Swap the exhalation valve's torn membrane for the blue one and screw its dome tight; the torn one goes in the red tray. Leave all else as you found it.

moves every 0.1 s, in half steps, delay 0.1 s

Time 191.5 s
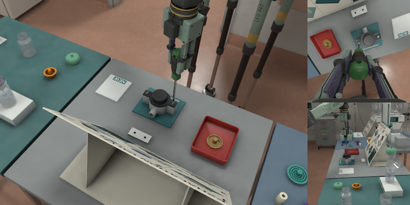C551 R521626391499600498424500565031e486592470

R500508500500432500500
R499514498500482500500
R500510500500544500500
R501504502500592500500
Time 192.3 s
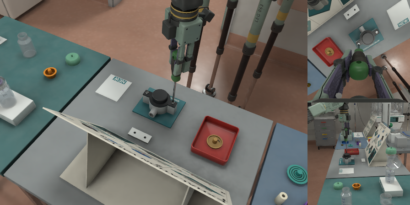C551 R521627391498600499473500596031e488587472

R500506500502622499500e507484500
R502504499501618502500e503492498
R500504500502620499500e501500495
R500506500502622499500e502498499
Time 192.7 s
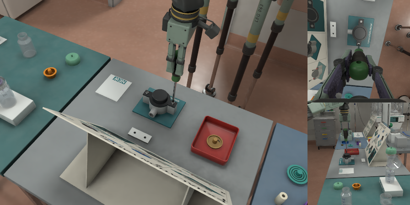C551 R521627391498600501557500582031e489584472

R500504500502620499500e500504496
R500506500502620499500e501498497
R500504500502622499500e499504498
R500504500502622499500e501498502
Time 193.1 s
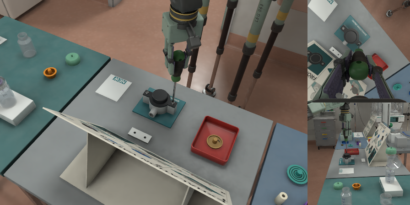C551 R521627390500600501600500508031e489584472

R502504499502620499500e499504498
R502504499502622499500e499500503
R500504500502618499500e496508500
R500504500502620499500e495506503
